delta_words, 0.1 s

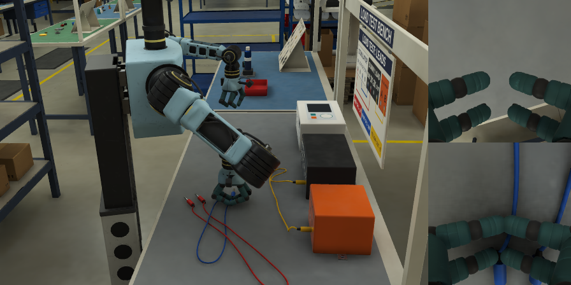R 27 783 1296, -1 100 -9, -99 0 13, 0, tips 19 -2 107, 19 9 107, -19 8 107, -19 -9 107. L 52 636 1812, 0 100 0, -50 0 -87, 16, tips 19 16 109, 19 -16 109, -19 -16 109, -19 16 109. Base. Camera 776, -2 40 92, 100 4 0

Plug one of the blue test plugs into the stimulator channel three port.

R down 1 tipaway 0t500503498i500493496m500492494r500509494 L right 0t500499499i500501500m500500500r500500500 B500500500
